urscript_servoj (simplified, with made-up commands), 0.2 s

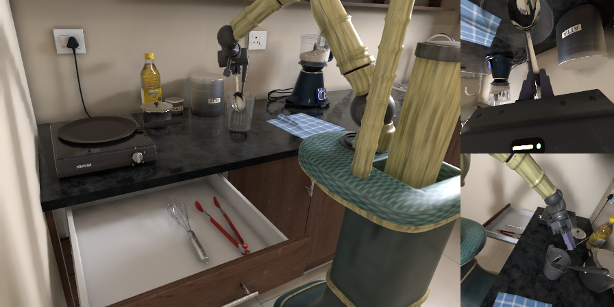R joints -18 32 11 98 109 -56 -77, 637 107 365, 58 -51 -64, 55 82 -16, 12. Torso joints 674. Camera -504 775 620, 78 -45 -43, -48 -88 4
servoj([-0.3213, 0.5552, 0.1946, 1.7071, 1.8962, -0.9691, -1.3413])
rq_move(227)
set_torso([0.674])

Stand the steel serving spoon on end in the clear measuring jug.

servoj([-0.2851, 0.6252, 0.2202, 1.6398, 1.9607, -0.9662, -1.4330])
rq_move(254)
